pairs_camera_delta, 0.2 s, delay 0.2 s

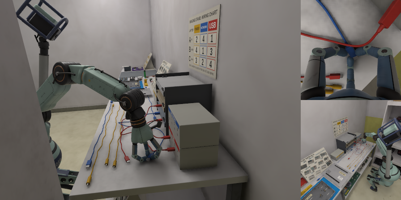R -7 238 724, 24 95 21, 7 20 -98, 17, tips 0 -17 131, 18 10 132, -11 5 132. Base. Camera 448, -6 -95 -31

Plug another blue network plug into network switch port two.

position x=+0 y=-2 z=-1 grip=-14 thumb thumb_x=+0 thumb_y=+1 thumb_z=+0 index index_x=-4 index_y=-2 index_z=-1 middle middle_x=+3 middle_y=+0 middle_z=-2 | base forward=+0 left=+0 turn_left=+0.0
